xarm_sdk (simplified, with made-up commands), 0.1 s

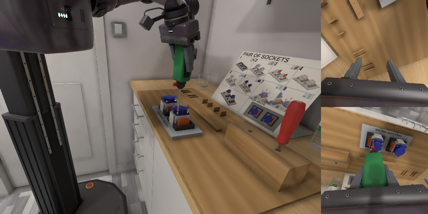R 482 22 238, 22 26 -94, -75 67 0, 42. L 465 355 151, 0 9 -100, -100 2 0, 60. Base. Camera 512 -476 317, -17 90 -41, 98 21 5
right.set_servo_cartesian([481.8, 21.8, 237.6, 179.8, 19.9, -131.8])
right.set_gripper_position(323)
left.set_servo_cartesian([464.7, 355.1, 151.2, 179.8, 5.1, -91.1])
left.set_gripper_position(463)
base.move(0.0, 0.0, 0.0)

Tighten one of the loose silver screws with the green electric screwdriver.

right.set_servo_cartesian([481.5, 22.4, 244.5, 179.7, 19.9, -131.6])
right.set_gripper_position(247)
left.set_servo_cartesian([463.9, 355.3, 151.3, 179.8, 5.1, -91.1])
base.move(-0.1, 0.0, 0.0)
